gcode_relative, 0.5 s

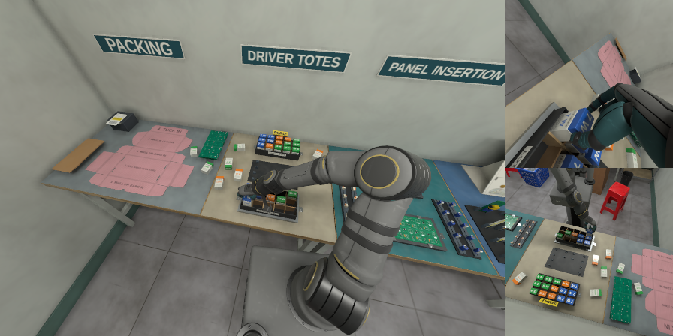R 375 232 92, 18 -2 -98, 12 99 0, 21, tips 13 15 105, 13 61 105, 6 37 54. Base. Camera 15 168 751, 62 7 -78, 12 -99 0

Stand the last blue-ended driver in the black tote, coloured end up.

G91 G1 X-0.2 Y0.6 Z-18.4 A0.0 B0.0 C0.0 S23.7
M100 (thumb) -0.3 -10.6 1.7
M100 (index) -0.9 9.2 1.6
M100 (middle) 0.0 0.0 1.1
